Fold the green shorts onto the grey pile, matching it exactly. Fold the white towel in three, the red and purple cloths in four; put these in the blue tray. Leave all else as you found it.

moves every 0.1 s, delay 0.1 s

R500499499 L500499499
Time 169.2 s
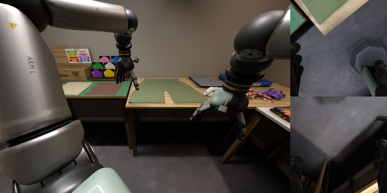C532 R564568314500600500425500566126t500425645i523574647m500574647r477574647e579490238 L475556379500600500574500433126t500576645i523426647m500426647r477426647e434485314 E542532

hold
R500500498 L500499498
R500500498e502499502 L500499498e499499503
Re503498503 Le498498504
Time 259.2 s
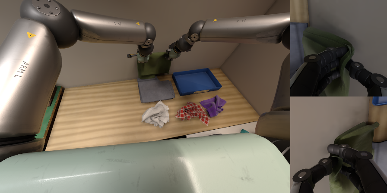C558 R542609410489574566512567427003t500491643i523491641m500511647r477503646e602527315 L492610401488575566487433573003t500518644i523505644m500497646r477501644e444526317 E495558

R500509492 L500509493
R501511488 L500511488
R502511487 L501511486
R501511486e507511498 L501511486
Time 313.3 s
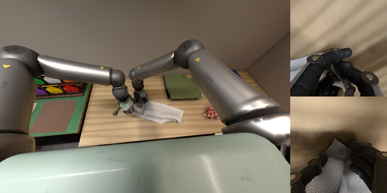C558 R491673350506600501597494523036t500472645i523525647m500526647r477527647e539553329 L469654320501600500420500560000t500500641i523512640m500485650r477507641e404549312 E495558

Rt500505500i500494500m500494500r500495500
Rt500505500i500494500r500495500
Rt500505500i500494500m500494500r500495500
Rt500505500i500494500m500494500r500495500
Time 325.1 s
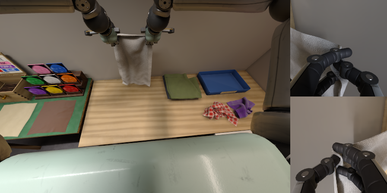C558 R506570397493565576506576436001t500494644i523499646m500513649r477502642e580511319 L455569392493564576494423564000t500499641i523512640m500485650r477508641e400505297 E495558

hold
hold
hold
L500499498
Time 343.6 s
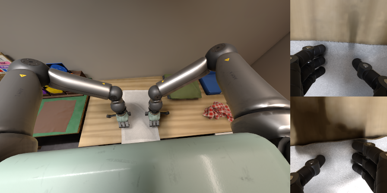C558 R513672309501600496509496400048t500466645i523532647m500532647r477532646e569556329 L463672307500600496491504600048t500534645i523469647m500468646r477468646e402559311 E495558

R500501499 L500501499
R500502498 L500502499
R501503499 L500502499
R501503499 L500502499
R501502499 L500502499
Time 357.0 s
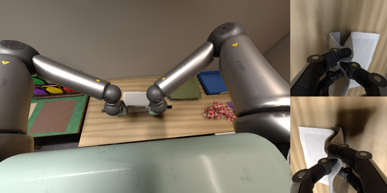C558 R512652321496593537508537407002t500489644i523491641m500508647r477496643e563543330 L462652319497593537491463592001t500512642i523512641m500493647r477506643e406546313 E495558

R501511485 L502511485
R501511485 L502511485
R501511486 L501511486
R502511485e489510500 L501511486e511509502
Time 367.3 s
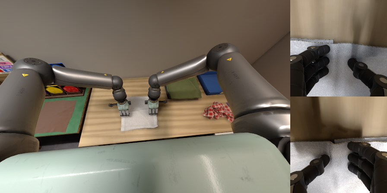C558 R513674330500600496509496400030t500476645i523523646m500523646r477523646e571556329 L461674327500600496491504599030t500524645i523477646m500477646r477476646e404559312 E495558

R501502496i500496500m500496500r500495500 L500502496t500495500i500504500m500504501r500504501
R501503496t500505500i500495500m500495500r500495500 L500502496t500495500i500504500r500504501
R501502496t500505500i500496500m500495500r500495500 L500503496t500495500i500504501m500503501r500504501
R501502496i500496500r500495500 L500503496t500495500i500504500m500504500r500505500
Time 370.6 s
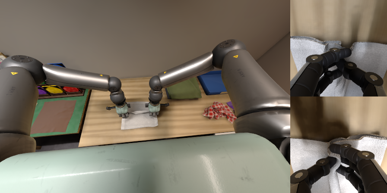C558 R513667321500600497509497400003t500487642i523494642m500508645r477499645e573553329 L462666318500600497491503600000t500500639i523511640m500492648r477508641e401555310 E495558

Lt500488493m500519491
hold
Li500501500r500501500
R500499499 Lt500488493i500497500m500519491r500497501
hold
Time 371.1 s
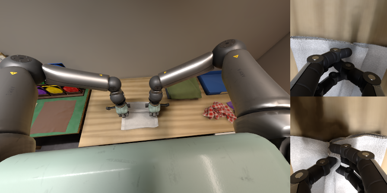C558 R513667321500600497509497400003t500487642i523494642m500508645r477499645e573553329 L462666318500600497491503599000t500500639i523512640m500491648r477511640e401555310 E495558

hold
Lt500492496i500496502m500516493r500496502
R499500500 L500500502t500498498i500492504m500511495r500493503
R499501501 L500499505t500514503i500478506m500495499r500478506
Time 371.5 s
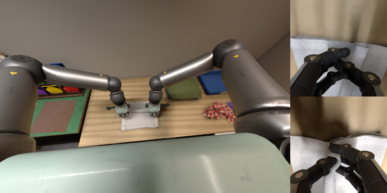C558 R513667321500600497509497400003t500487642i523494642m500508645r477499645e573553329 L462667319500600497491503600000t500501640i523507641m500491648r477507642e401555310 E495558

L500499506t500530504i500466505m500482500r500466505
R501501500 L500500506t500528504m500475500r500472503
R500502500 L500500506t500526503m500479500r500482501
R500502501 L500499506t500515501i500486500m500488499r500487500
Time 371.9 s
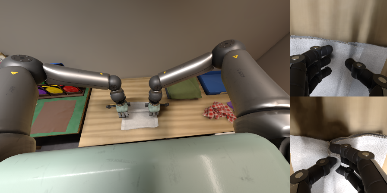C558 R513668322500600497509497400003t500487642i523494642m500508645r477499645e573553329 L462667322500600496491504599039t500527644i523476647m500471648r477476647e401555310 E495558

R500501501 L500499506499500499500i500491500r500491500
R500501500 L500499506
R500502500 L500500505
R500502501 L500500506t500500501m500501499
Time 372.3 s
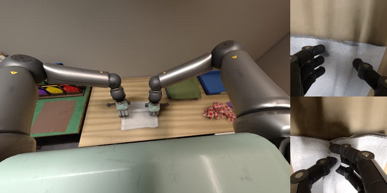C558 R513668322500600497509497400003t500487642i523494642m500508645r477499645e573554329 L462667325501600495491505599052t500535645i523467647m500466647r477467647e402555310 E495558

R501501501 L500499506
R501501500 L501499506t500499500
R500501500 L500499506
R500501501 L500500505
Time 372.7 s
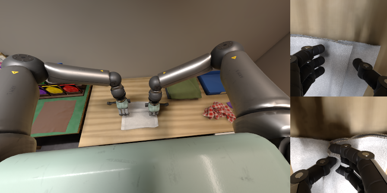C558 R513669323500600497509497400003t500487642i523494642m500508645r477499645e573554329 L462667328501600495491505599050t500535645i523467647m500467646r477467647e402555311 E495558

R500502502499500500500 L500502504
R500503502 L500505502
R500504502 L500507501
R500504502 L500507501
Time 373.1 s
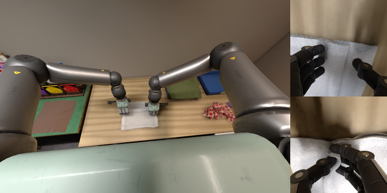C558 R513671324500600496509496400003t500487642i523494642m500508645r477499645e572555329 L462669329501600495491505599049t500534645i523467647m500467646r477467647e403556311 E495558

R500503502 L500506501
R500503502499500500500 L500506501
R500504503 L500506501
R500504503 L500506501
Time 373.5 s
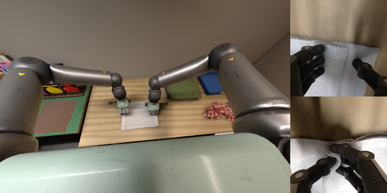C558 R513672326500600495509495401003t500487642i523494642m500508645r477499645e572556329 L461672330501600495491505599049t500534645i523467647m500467646r477467647e404558311 E495558

L500504500
hold
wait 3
R501501499 L500500499
L500501499
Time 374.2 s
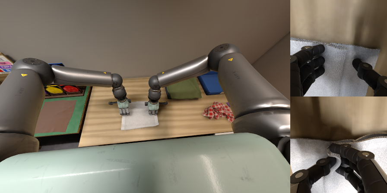C558 R513672326500600495509495401003t500487642i523494642m500508645r477499645e572556329 L461673330501600496491505599049t500534645i523467647m500467646r477467647e404559312 E495558

R500500499
L501501499
R501501499
Lm500499501
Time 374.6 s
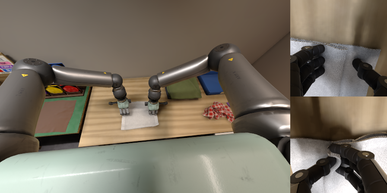C558 R513672326500600495509495401003t500487642i523494642m500508645r477499645e572556329 L462674330501600495491505599049t500534645i523467646m500468646r477467646e405559312 E495558

hold
Lr500499500
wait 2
L500500499500500500500
hold
L500501500
Lm500498500
hold
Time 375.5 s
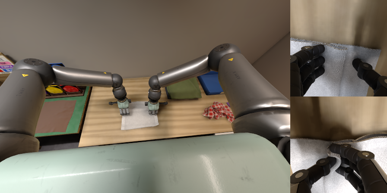C558 R513672326500600495509495401003t500487642i523494642m500508645r477499645e572556329 L462674330501600495491505599050t500534645i523467646m500467647r477467646e405559312 E495558

L500500499
hold
Lr500499501
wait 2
R500500500t500516492i500500499m500491496r500494496 L500501500t500504500i500496501m500495500r500495500
R500501501t500500499i500517504m500506500r500511501 L500501501t500507500i500491501m500490500r500491500
R500501502t500481502i500535505m500518501r500527502 L500500502t500510500i500487500m500486499r500486499
R500501502t500474503i500539504m500523502r500532502 L500501502t500512500i500483499m500483499r500483499
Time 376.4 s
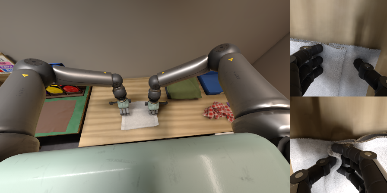C558 R513672327500600495509495401011t500485642i523507645m500514646r477509646e572556329 L461674331501600495491505599062t500539645i523460647m500460646r477460647e405559312 E495558

R500500502t500472502i500534501m500524501r500528501 L500501502t500514500i500482498m500481498r500481498
R500500502t500484501i500525499m500518500r500526499 L500500502t500515500i500481498m500481498r500481498
R500500502t500493500i500517498m500513499r500520498 L500500503t500518499i500481497m500481498r500481498
R500500502t500499500i500503499m500506499r500515497 L500500503t500520498i500489499m500490500r500489499
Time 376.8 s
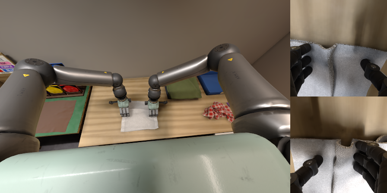C558 R513673328500600495509495401059t500461645i523543646m500538647r477541646e571557329 L461674332501600495491505599099t500554645i523438645m500437645r477438645e405560312 E495558

R500500503t500501500i500499500m500499500r500501500 L499501503t500521497i500495501m500496501r500496501
R500500503t500506499i500494501m500495500r500492501 L499501503t500520496i500498502m500499502r500499502
R499500502t500512498i500492500m500491499r500487501 L500500502t500514497i500500502m500500502
R499501502t500517497i500490500m500490499r500487500 L500500502t500507499
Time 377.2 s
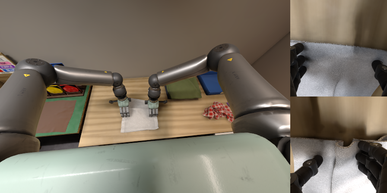C558 R512673330500600495509495401053t500465644i523540646m500536646r477539646e571557329 L461674334501600495491505599125t500574642i523432646m500432646r477432646e406560312 E495558

R500501503t500512498 L500501503t500501501m500501501r500501501
R500501503t500506499i500494500m500494500r500493500 L500501503t500498501i500501500
R500501503t500501500i500496500m500495500r500495500 L500500503t500497501m500502500
R500501503t500489502i500501501m500505501r500502501 L500501503t500495502m500501500
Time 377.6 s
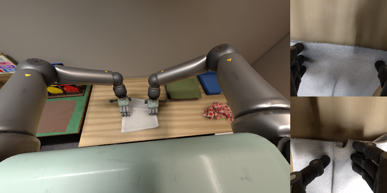C558 R512674331500600495509495401034t500476643i523532646m500528645r477531646e570557329 L461674336501600495491505599125t500575643i523432646m500432647r477432647e406560312 E495558

R500500503t500485502i500506501m500511501r500507501 L499501503t500491504i500502501m500503501r500503501
R500501503t500487502i500507501m500513501r500508501 L499501503t500488504i500504501m500504501r500505501
Rt500490501i500506500m500511501r500507500 L500501503
R500501500t500493501m500508501r500505500 L500502502
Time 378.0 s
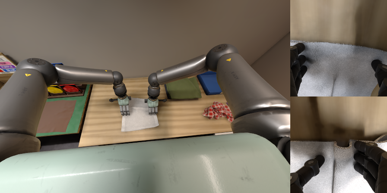C558 R512674333500600495509495401056t500464645i523537647m500538646r477537647e570557329 L461674337501600496491504599116t500568645i523435647m500434647r477434647e407560313 E495558

Rr500504500 L500502501
L499501501t500496500
Rt500497500m500502500r500501500 L499501502t500498500i500501500m500501500r500501500
Rm500501500 L500502502
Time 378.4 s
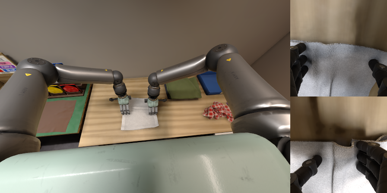C558 R512673333500600495509495401063t500460645i523539647m500541647r477540647e570557329 L461674339501600496491504599111t500564646i523436647m500435647r477435647e407559313 E495558

R501500499i500499500m500500499r500499500 L500501501t500501500
Rm500499500r500498500
R501501499t500499500i500498500m500499500
Rm500498500r500497500 L500501500
Rt500501500i500498500 Lt500502499
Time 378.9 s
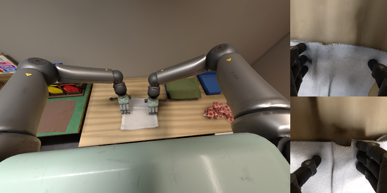C558 R512673333500600495509495401062t500459645i523538647m500539646r477538647e570557329 L461674339501600496491504599111t500564646i523436647m500435647r477435647e407559313 E495558

Ri500498500m500498500
Rt500502500i500498500m500498500r500497500
Ri500498500m500497500
Rt500502500i500498500
R501498499t500503500i500498500 L499498499
R501494499 L499493499
R501490499 L498489499499500501500
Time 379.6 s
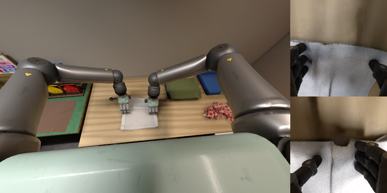C558 R512672333500600495509495401058t500461645i523536647m500537647r477536647e571556329 L460673339501600495491505599112t500565645i523436647m500436647r477435647e407559312 E495558

R501487499t500501500i500501500r500501500 L499486498
R502487499t500499500i500501500m500501500r500501500 L499486498t500503500i500497500m500497500r500498500
R502487499 L498486498
R501490499 L499490498499501500500
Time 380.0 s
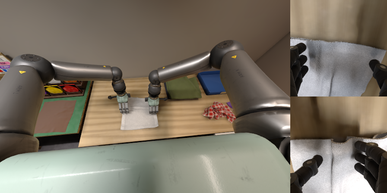C558 R513667332500600495509495401058t500461645i523537647m500537647r477537647e573553329 L460667339500600495491505599117t500567645i523434647m500433647r477434647e405555312 E495558

L500495499
L500499500500500500500
hold
L500499498
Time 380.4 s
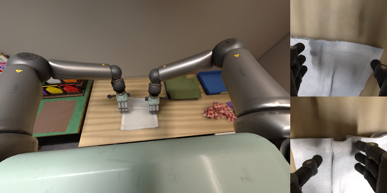C558 R513666333500600495509495401058t500461645i523537647m500537646r477537647e573552329 L460666339500600494491506599118t500568645i523433647m500432647r477433647e405555312 E495558

hold
hold
R500498499t500497500i500504500m500503500r500504500 L500498497t500495500i500503500m500503500r500503500
R501497498t500495500i500505500m500505500r500505500 L501497494t500492500i500506500m500506500r500506500
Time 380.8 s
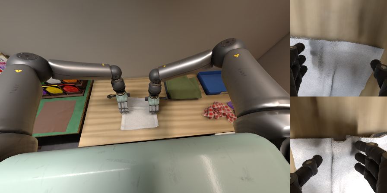C558 R513666332500600495509495401059t500461645i523537647m500537647r477537647e573552329 L460666338500600494491506599117t500568645i523433647m500433647r477434647e405554312 E495558

R501496498 L501496493t500489500i500509500m500509500r500509500
R501496498500499499500 L500496493t500491500i500510500m500510500r500510500
R500496498 L500496493t500493500i500511500m500511500r500511500
R500496498500500500500r500501500 L500496493t500495500i500511500m500511500r500511500
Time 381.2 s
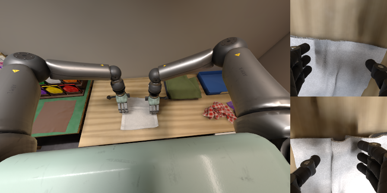C558 R513665332501600495510495401067t500457645i523541647m500542646r477541647e573551329 L460664335500600494491506599095t500557645i523445647m500445647r477445647e404554312 E495558

R500496498 L500496493t500495500i500511500m500511500r500511500
R501496498 L501496493t500494500i500510500m500510500r500509500
R501496498 L501497493t500493500i500504500m500504500r500504500
R500496498 L501497493t500491500i500503500m500504500r500503500
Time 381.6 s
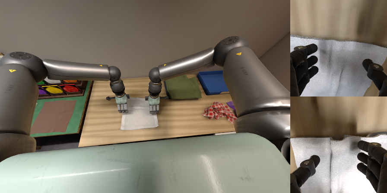C558 R513663332501600495510495401067t500457645i523541647m500542646r477542647e574550329 L460663333500600494491506599078t500552645i523456647m500456647r477456647e402553311 E495558

R500497498 L501496493t500500499m500501500
R500496498 L501496493t500491499i500507499m500507499r500507499
R501496499 L500496493t500500499i500501500m500501500r500501500
R501496499 L500496492t500497500
